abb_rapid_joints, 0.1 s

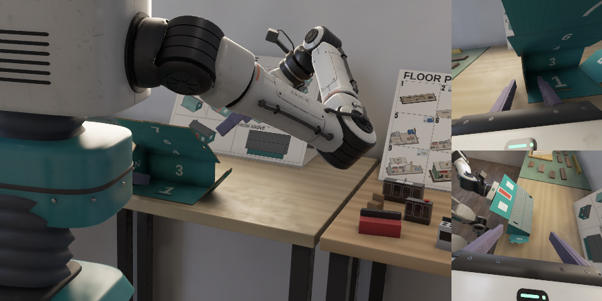R joints 45 47 -24 90 96 -91 127, 514 -214 176, 12 69 -71, 99 -17 0, 128. L joints 13 20 -60 110 -39 -60 67, 506 25 24, 92 -15 -36, -16 -99 0, 58. Torso joints 355. Base. Camera -833 -496 501, 94 21 -27, 23 -97 4
T_ROB_R: MoveAbsJ [45.0,46.7,-23.8,89.9,96.0,-91.1,127.0], vmax, fine, tool0;
T_ROB_R: g_MoveTo 127.9;
T_ROB_L: MoveAbsJ [12.6,19.5,-59.8,109.6,-39.0,-60.0,66.5], vmax, fine, tool0;
T_ROB_L: g_MoveTo 58.3;
Set_torso [355.0];
Set_base [0.0,0.0,0.0];

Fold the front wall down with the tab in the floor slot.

T_ROB_R: MoveAbsJ [52.4,43.7,-27.3,89.4,93.2,-94.5,132.5], vmax, fine, tool0;
T_ROB_R: g_MoveTo 128.0;
T_ROB_L: MoveAbsJ [7.4,18.9,-63.1,112.7,-48.2,-62.0,69.2], vmax, fine, tool0;
